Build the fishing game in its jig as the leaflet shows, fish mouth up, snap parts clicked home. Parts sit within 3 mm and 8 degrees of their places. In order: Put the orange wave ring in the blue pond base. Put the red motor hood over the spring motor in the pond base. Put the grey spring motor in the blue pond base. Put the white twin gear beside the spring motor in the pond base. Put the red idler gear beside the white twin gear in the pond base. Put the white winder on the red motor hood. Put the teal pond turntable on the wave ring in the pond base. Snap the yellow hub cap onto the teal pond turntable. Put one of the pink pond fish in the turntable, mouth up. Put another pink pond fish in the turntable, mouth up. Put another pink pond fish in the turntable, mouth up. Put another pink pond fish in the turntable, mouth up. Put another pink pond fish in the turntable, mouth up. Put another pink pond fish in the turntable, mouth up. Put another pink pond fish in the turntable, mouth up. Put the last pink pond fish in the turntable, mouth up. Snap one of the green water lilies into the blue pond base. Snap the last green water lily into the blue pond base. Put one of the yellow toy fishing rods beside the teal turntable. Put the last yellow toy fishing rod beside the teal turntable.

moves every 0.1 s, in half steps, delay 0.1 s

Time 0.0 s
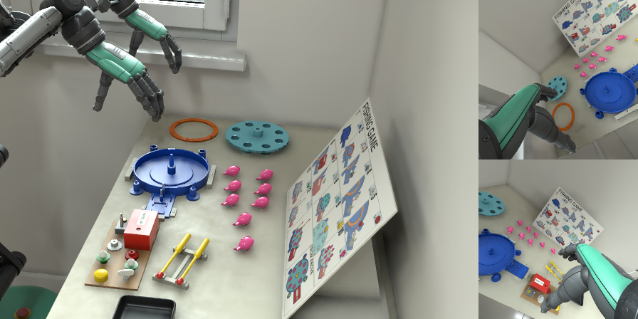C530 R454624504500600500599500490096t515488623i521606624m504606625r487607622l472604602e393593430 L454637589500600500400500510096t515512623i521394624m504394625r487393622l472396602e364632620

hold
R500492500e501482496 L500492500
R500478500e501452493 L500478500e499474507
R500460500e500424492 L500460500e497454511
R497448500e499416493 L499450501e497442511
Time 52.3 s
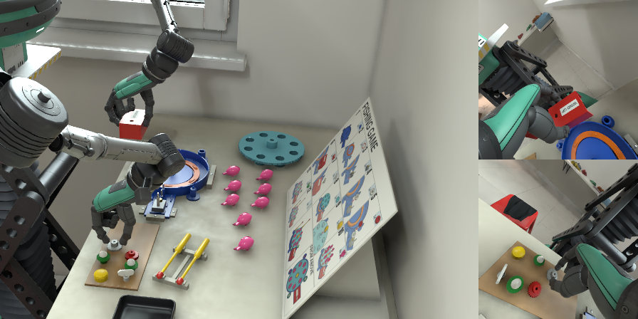C530 R448686481501600500401501511008t515530624i515562626m506544574r490540566l478539560e432593426 L445658557499600498599501490047t515484624i524423625m506423625r490457556l478458551e445589627

R500500500t500504500i501494500
Rt500504500i501494500
Rt500499500i501493500
Rt500504499i500495498
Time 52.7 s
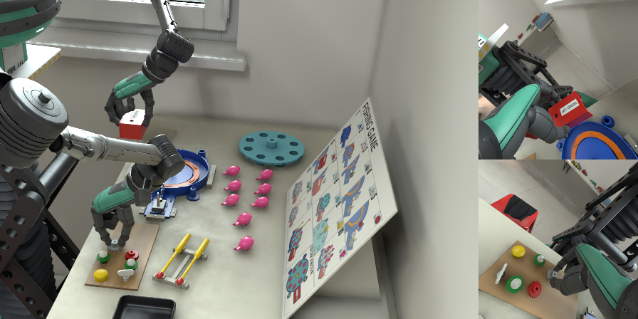C530 R448686481501600500401501510003t515532625i516557627m506544574r490540566l478539560e432594426 L445658557499600498599501490047t515484624i524423625m506423625r490457556l478458551e445589627

Rt501509497i501492496m500500497r500500497l501500498
R500498500i501494497
R500484500t501510498i502492498m500500497r500500497l501500497
R501466504i501490497m500500497r500500497
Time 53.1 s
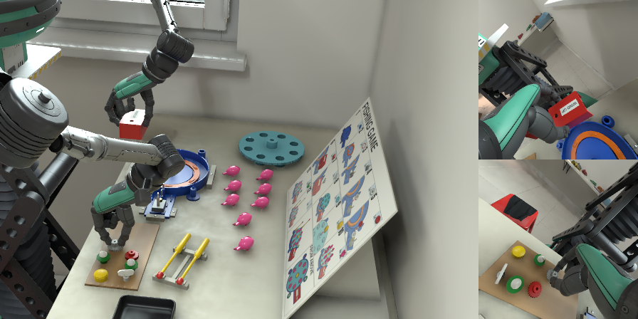C530 R448686481501600500401501510002t515533624i516557626m506544572r490540564l479539558e432594426 L445658557499600498599501490047t515484624i524423625m506423625r490457556l478458551e445589627

R510440521t500508498m500500497r500500497l501500497
R522422544
R537430579m500500497r500501497l500500498
R550454606
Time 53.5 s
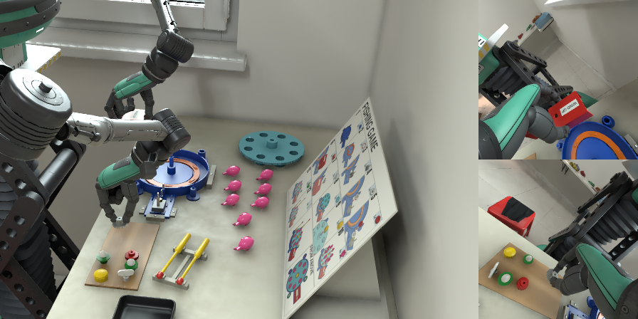C530 R451673487502600500401502511002t515533625i516556626m506544569r490540561l479539555e434590426 L445658557499600498599501490047t515484624i524423625m506423625r490457556l478458551e445589627

R556476623m500500497l500501499
R558492624
R552510613m500501498r500501499l500501499 Lt502478496i498511498
R542524594
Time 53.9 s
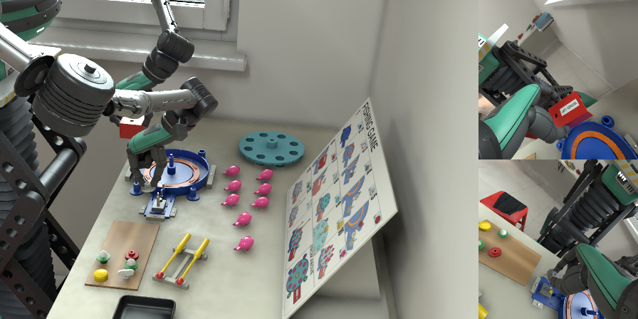C530 R463669512501600500401501510002t514533625i516556626m506544565r490541559l479540553e445592445 L445658557499600498599501490047t515484624i524423625m506423625r490457556l478458551e445589627

R526532559
R511532523t502508498r499501499l500501499
R503524503
hold
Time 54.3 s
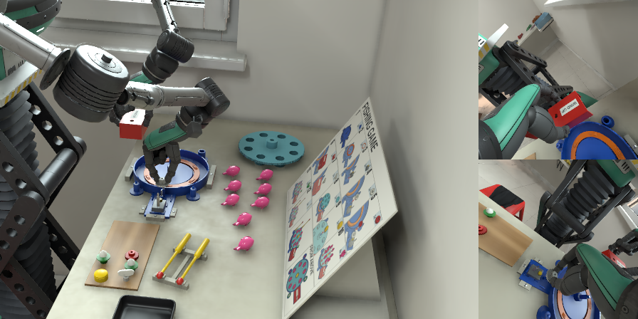C530 R467674523500600500401500511002t515533625i516556626m506545565r490542558l478541553e447595463 L445658557499600498599501490047t515484624i523423625m506423625r490457556l478458551e445589627

R500504497
hold
hold
hold
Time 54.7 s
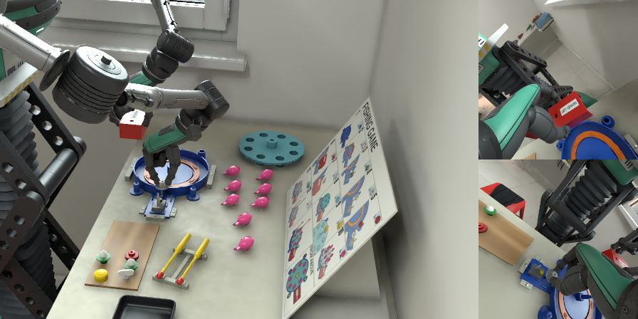C530 R467676522501600500401501510002t515533625i516556626m506545565r490542557l478541552e447595463 L445658557499600498599501490047t515484624i523423625m506423625r490457556l478458551e445589627

R499504496513500504500
R499510493524500507500
R499512493520500506500
R499512496
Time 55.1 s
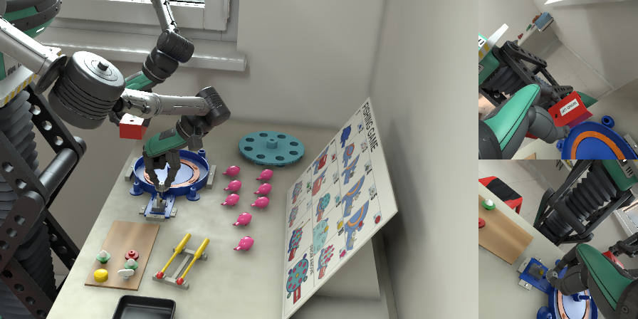C530 R467677522499600508401498510002t515533625i516556626m506545565r490542557l478541552e446596461 L445658557499600498599501490047t515484624i523423625m506423625r490457556l478458551e445589627

R499508499
hold
R500504500
R501504501
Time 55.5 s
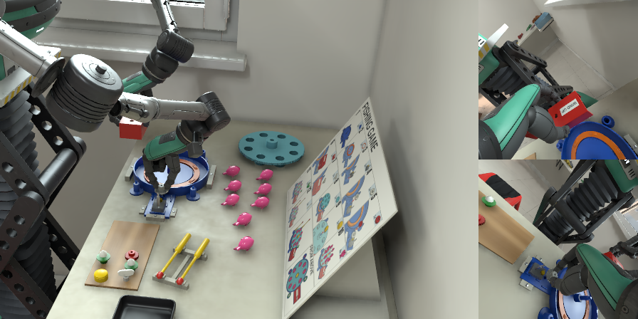C530 R467678522498599512401497510003t515533625i516556626m506545565r490542557l478541552e445597460 L445658557499600498599501490047t515484624i523423625m506423625r490457556l478458551e445589627

hold
R500504503
R499504504
R497504503
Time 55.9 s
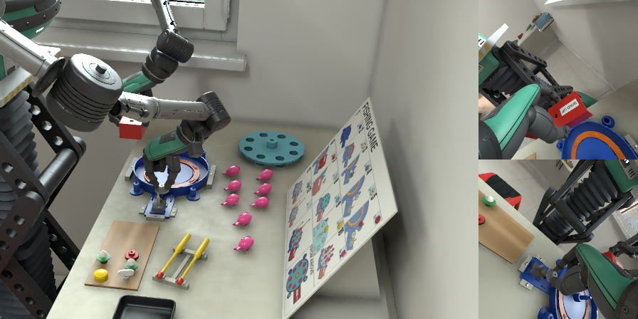C530 R467678522498599512401496510003t515533625i516556626m506545565r490542557l478541552e445597460 L445658557499600498599501490047t515484624i523423625m506423625r490457556l478458551e445589627

R497504500
R497504497
R497506497
R499508499
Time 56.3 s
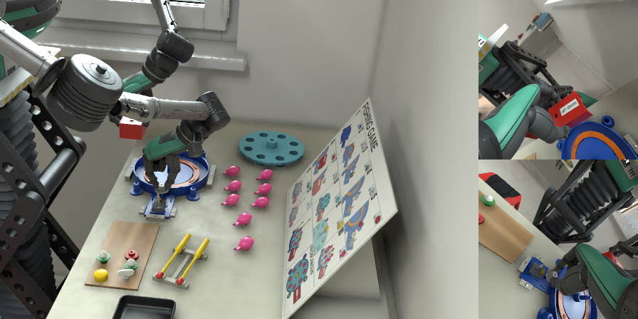C530 R467678522498599512401497510003t515533625i516556626m506545565r490542557l478541552e445597460 L445658557499600498599501490047t515484624i523423625m506423625r490457556l478458551e445589627

hold
R500508500
hold
hold
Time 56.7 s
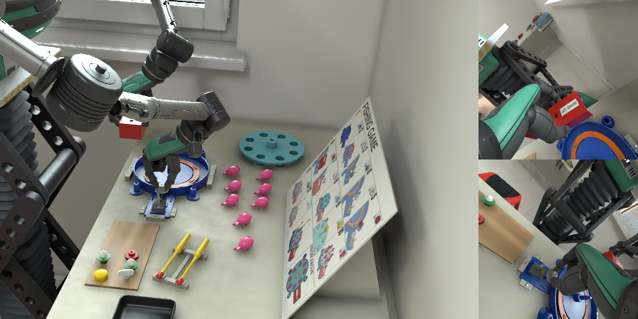C530 R467678522498599512401497510003t515533625i516556626m506545565r490542557l478541552e445597460 L445658557499600498599501490047t515484624i523423625m506423625r490457556l478458551e445589627

R499494499
R499482499
R500482500 Lt501478495i500511498m500510498
hold
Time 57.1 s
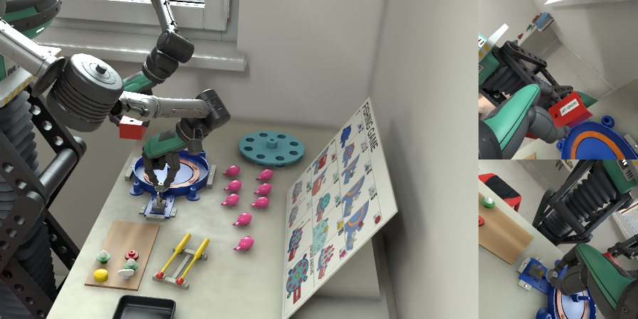C530 R467676522498599512401497510002t515533625i516556626m506545565r490542557l478541552e445597459 L445658557499600498599501490047t515484624i523423625m506423625r490457556l478458551e445589627

R500496500
R500498500
hold
hold
R500504500503500500500
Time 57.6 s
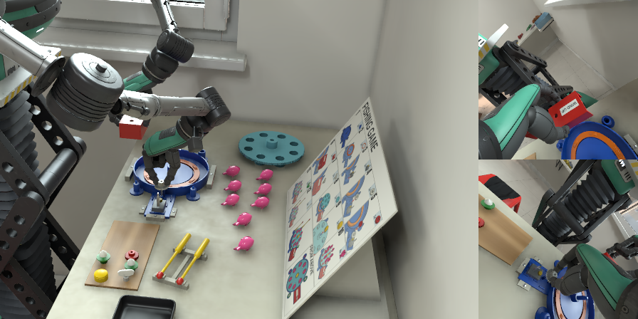C530 R467676522498599512401497510002t515533625i516556626m506545565r490542557l478541552e446596459 L445658557499600498599501490047t515484624i524423625m507422626r490457556l478458551e445589627

R500508500506500500500
R499512499
R499512499
R501508499
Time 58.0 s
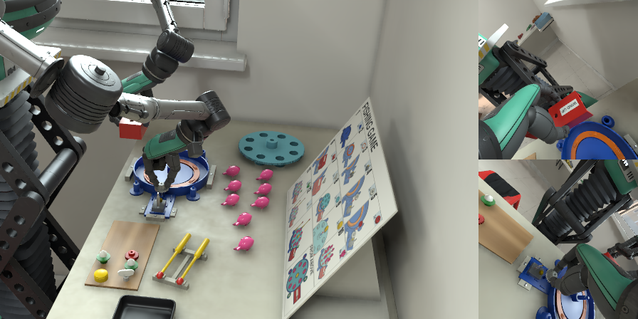C530 R467678522498599514401496510002t515533625i516556626m506545565r490542557l478541552e445597459 L445658557499600498599501490047t515484624i524423625m507422626r490457556l478458551e445589627

R504502499
R503500500
hold
R499502504
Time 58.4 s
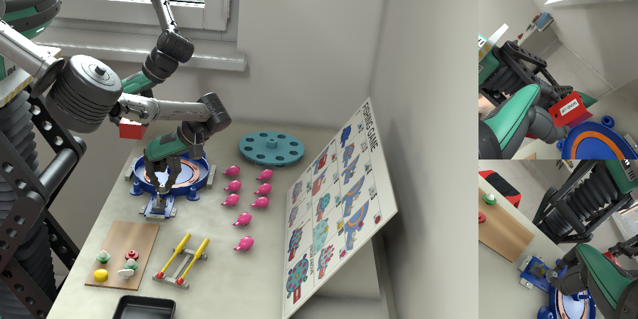C530 R468678522498599514401496510002t515533625i516556626m506545565r490542557l478541552e445597459 L445658557499600498599501490047t515484624i524423625m507422626r490457556l478458551e445589627

hold
R496502504
R494502500
hold
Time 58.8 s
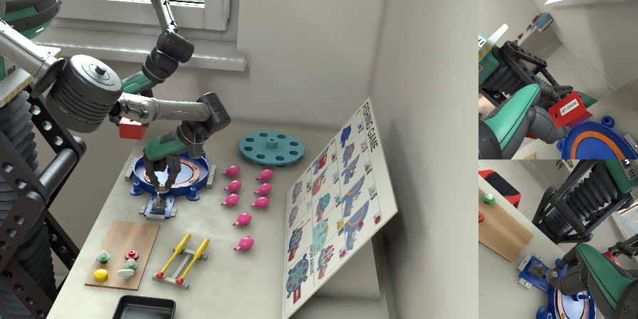C530 R467678522498599514401496510003t515533625i516556626m506545565r490542557l478541552e445598460 L445658557499600498599501490047t515484624i524423625m507422626r490457556l478458551e445589627

R496500496t500509498i501492498
hold
R500500494
hold
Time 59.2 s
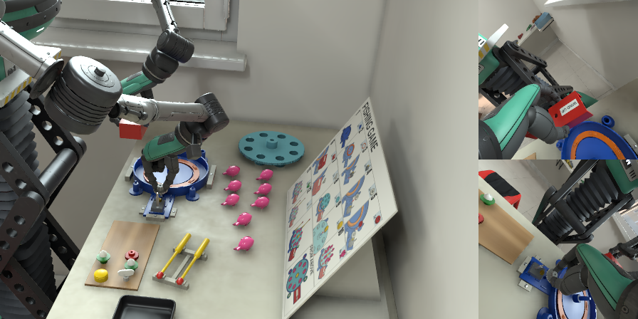C530 R466678522498599514401496510002t514533625i516556626m506545564r490542557l478541552e445598459 L445658557499600498599501490047t515484624i524423625m507422626r490457556l478458551e445589627

R503500497
R504502501
R503504503
R500502503
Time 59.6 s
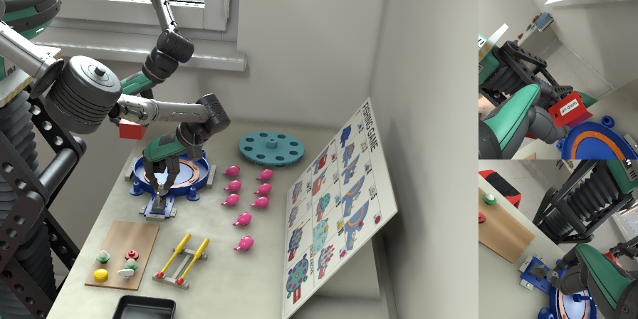C530 R467679522498599514401496510002t514534625i516556626m506545564r490542557l478541552e445598459 L445658557499600498599501490047t515484624i524423625m507422626r490457556l478458551e445589627

hold
hold
R500508500 Lt502478496i498511498m499511497
R500514500
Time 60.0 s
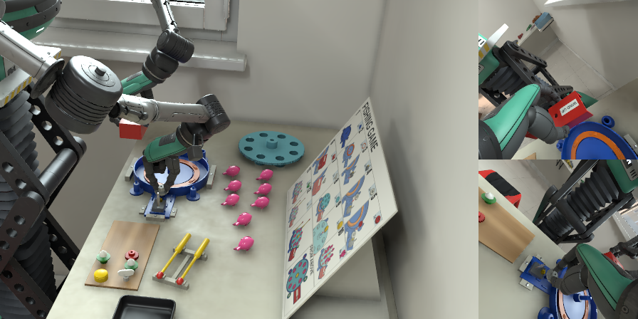C530 R467679522498599514401496510002t514534625i516556626m506545564r490542557l478541552e445598460 L445658557499600498599501490047t515484624i524423625m507422626r490457556l478458551e445589627

R500516500
R500512500
Rt503508498i502491497
hold
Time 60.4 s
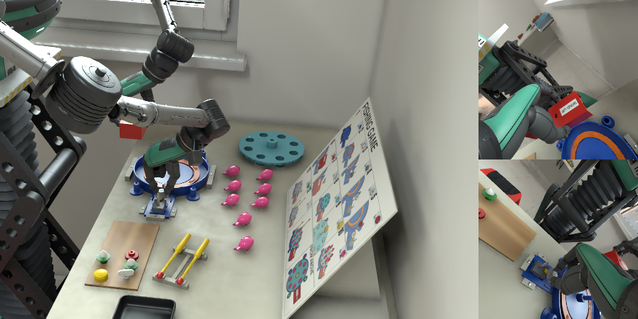C530 R467682522498599514401496510002t514534625i516556626m506545564r490542557l478541552e444599461 L445658557499600498599501490047t515484624i523423625m506423625r490457556l478458551e445589627

hold
R500502497t500504499i500496499
Rt499500500i499500500
Rt500499500i500501500
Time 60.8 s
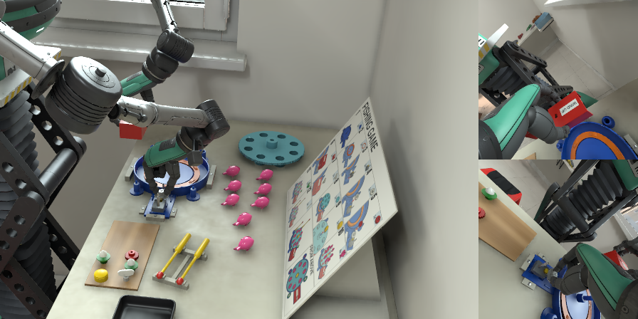C530 R467682522498599514401496510002t514533625i516557627m506545564r490542557l478541552e444599461 L445658557499600498599501490047t515484624i523423625m506423625r490457556l478458551e445589627

R500496500t500498500i500501500
R500484500t501498500i500502500
R499468493t501497500i500503500
R493456468499502499500t501493500i499510499m500500502r500499502l500499502
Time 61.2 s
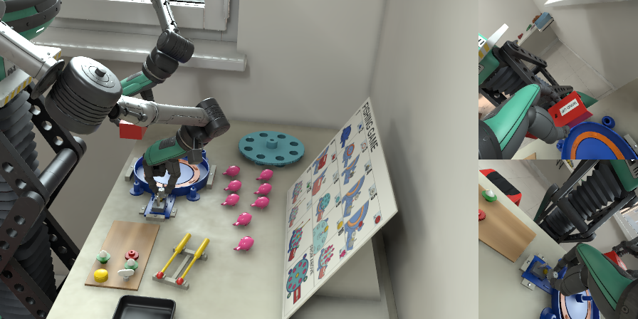C530 R467680522498599514401496510006t514531625i516558627m506545564r490542557l478541552e444599461 L445658557499600498599501490047t515484624i523423625m506423625r490457556l478458551e445589627

R487454434496506499500t500489500i499513499m500499506r500499504l500500503
R479468398492510500500t500493499i499510499m500499506l500500504
R476486379490512501500t500498500m500501504l500500503
R474500370489514500500m500500502r500500502
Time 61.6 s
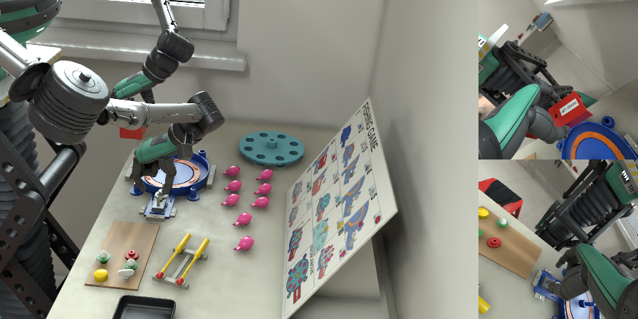C530 R464673506500599510401498515021t515522624i515571625m506544570r490541561l478541556e443594444 L445658557499600498599501490047t515484624i523423625m506423625r490457556l478458551e445589627

R475504372490514499500m500500502r500500502l500500502
R476514381492512500500
R481524400490510501500m500500502r500500502l501500501
R487532436493506501500r500500502
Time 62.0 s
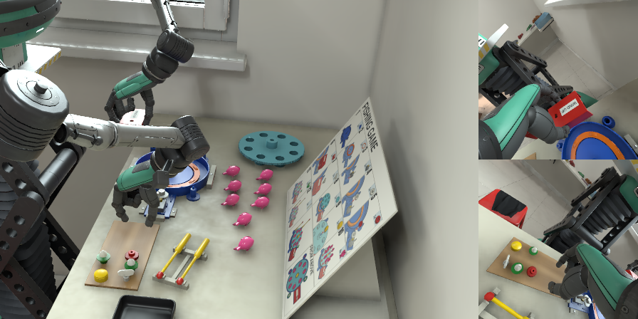C530 R459674480501600504403500525020t515522625i515572625m506544572r490541563l478541558e433590425 L445658557499600498599501490047t515484624i523423625m506423625r490457556l478458551e445589627

R493530473494504500500l501499501
R497520494m500500501r500500502
R501510501r500499501
Rl500499501
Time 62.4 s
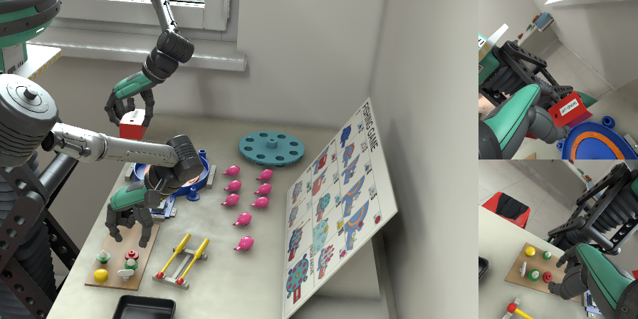C530 R458680474501600500404501527020t515522625i515572625m506544574r490541566l478540559e430591422 L445658557499600498599501490047t515484624i523423625m506423625r490457556l478458551e445589627

R500500500
hold
hold
R500510500500502500500t500505499i500498500l501500500
R501522499t500507499i500495500 Lt500478496m500510498
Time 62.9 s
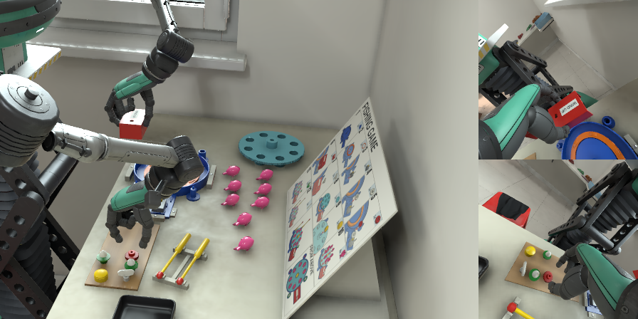C530 R458680474501600500404501527020t515523625i515572625m506544574r490540566l478539560e430591422 L445658557499600498599501490047t515484624i523423625m506423625r490457556l478458551e445589627

R501530499
R500528500t500504500i500495500
R499518499t500503500i500495500
R500506500500500500500t500503500i500495500
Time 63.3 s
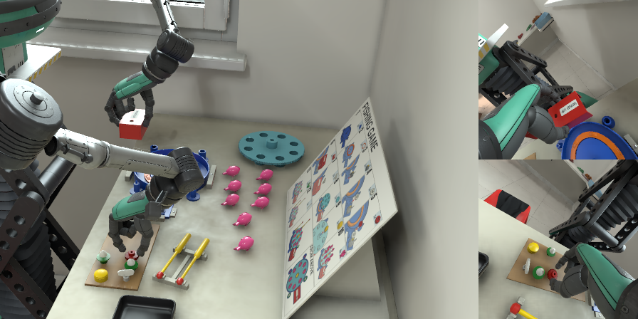C530 R458686473501600500404501528010t515530624i515566625m506544574r490540566l479539560e430593424 L445658557499600498599501490047t514484624i523423625m506423626r490457556l478458551e445589627

Rt500503500i500495500
Rt500503500i500495500
Rt500504500i500499500
Rt500504500
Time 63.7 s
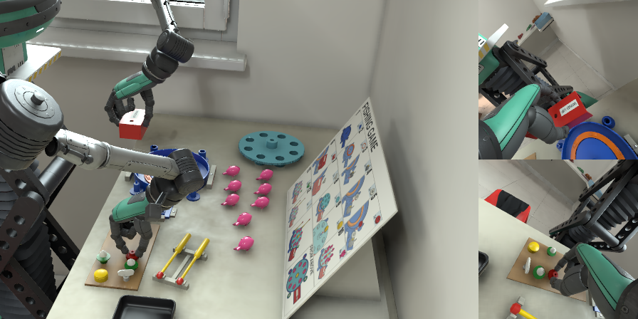C530 R458686474501600500404501528004t515533624i515561626m506544574r490540566l479539560e430594425 L445658557499600498599501490047t514484624i523423625m506423626r490457556l478458551e445589627

Rt500504500 Lt503478496m500511498
R500498500t500505500
R499486501t500501499i500497499
R500470506t501505498i501493498m500499498r500500499l500500499
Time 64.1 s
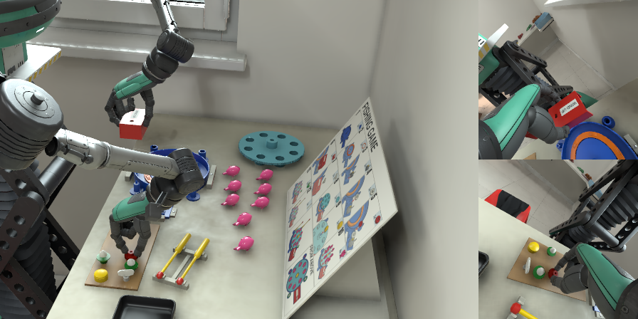C530 R458686473501600500404501528001t515536625i515562626m506544574r490540566l479539560e430594425 L445658557499600498599501490047t515484624i523423625m506423626r490457556l478458551e445589627

R503448523t501506498i502491498m500500497r500500497l500500497
R509434545i501494498m500500497l501500497
R513440578m500500497r500500497
R521460604m500500497r500500497l501501498
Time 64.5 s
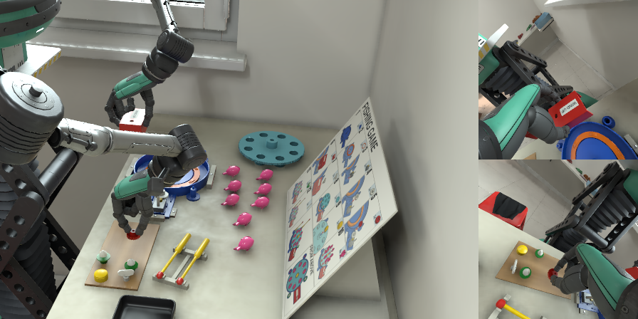C530 R459675480501600500404501528001t515536624i516559625m506544571r490540563l479539557e432590423 L445658557499600498599501490047t515484624i523423625m506423626r490457556l478458551e445589627

R522476617m500500497l500500498e552506576
R524484621m500500497r500500497l500500498
R522490620m500500497r500501497l500500498
R521496619
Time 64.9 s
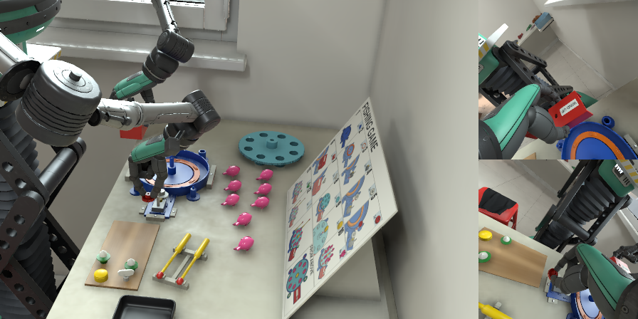C530 R464670505500600500404500528001t515536624i516560625m507544567r490540560l479539554e441591438 L445658557499600498599501490047t515484624i523423625m506423626r490457556l478458551e445588627

R519502609501498499500m500500498l500501499
R515512593
R509522556r500501499l500501499
R504524524
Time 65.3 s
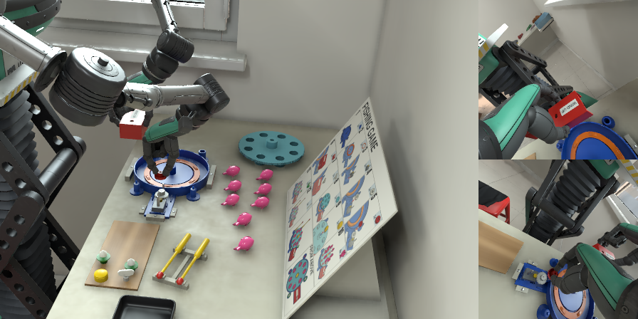C530 R467671526500600500404500527001t515536624i516560625m507544565r490541558l478540553e447594459 L445658557499600498599501490047t515484624i523423625m506423626r490457556l478458551e445588627

R503518503
hold
R500502497
Lt500477495i500511498
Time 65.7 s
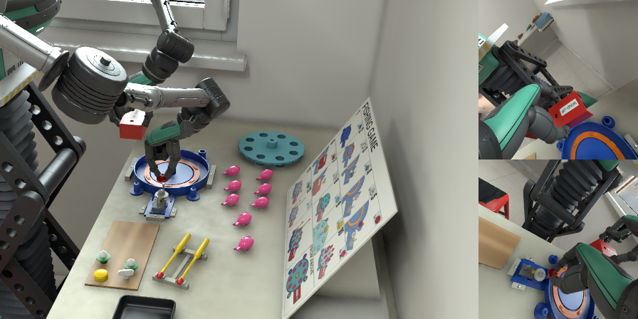C530 R468674527501600501404500527001t515536624i516560625m507544565r490541558l478541552e447595463 L445658557499600498599501490047t515484624i523423625m506423626r490457556l478458551e445588627

hold
hold
R500506500503500503500
R500512500506500503500 Lt502478496m499511497
